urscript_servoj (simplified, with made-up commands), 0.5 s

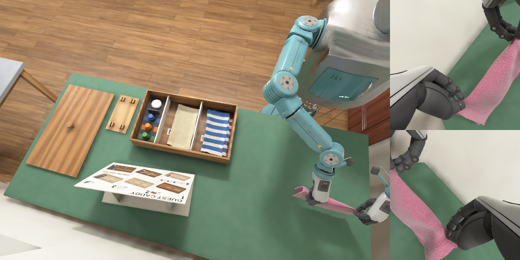R joints 102 14 -105 75 62 -57 66, 637 -33 156, 3 0 -100, 99 15 3, 0, tips 17 43 122, 23 58 125, 4 55 124. L joints 68 25 -50 83 39 -76 30, 641 151 155, 3 0 -100, -98 20 -3, 0, tips 19 -42 123, 24 -57 125, 4 -57 125. Torso joints 294. Base. Camera 848 -407 1063, -34 -16 -93, -32 95 -4
right: servoj([1.7766, 0.2399, -1.8343, 1.3067, 1.0799, -0.9863, 1.1451])
right: rq_move(255)
right: set_thumb([0.017, 0.043, 0.122])
right: set_index([0.023, 0.058, 0.125])
right: set_middle([0.004, 0.055, 0.124])
left: servoj([1.1805, 0.4398, -0.8660, 1.4534, 0.6720, -1.3325, 0.5246])
left: rq_move(255)
left: set_thumb([0.019, -0.042, 0.123])
left: set_index([0.024, -0.057, 0.125])
left: set_middle([0.004, -0.057, 0.125])
set_torso([0.294])
set_base([0.000, 0.000, 0.0000])

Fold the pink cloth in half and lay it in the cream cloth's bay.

right: servoj([1.8282, 0.2321, -1.8381, 1.5141, 1.0189, -1.1750, 1.4436])
right: set_thumb([0.019, 0.066, 0.111])
right: set_index([0.020, 0.041, 0.117])
right: set_middle([0.005, 0.048, 0.121])
left: servoj([1.1684, 0.5478, -0.8471, 1.5734, 0.8117, -1.3322, 0.4125])
left: set_thumb([0.018, -0.067, 0.111])
left: set_index([0.020, -0.039, 0.117])
left: set_middle([0.004, -0.047, 0.120])
set_base([0.000, 0.000, -0.0003])
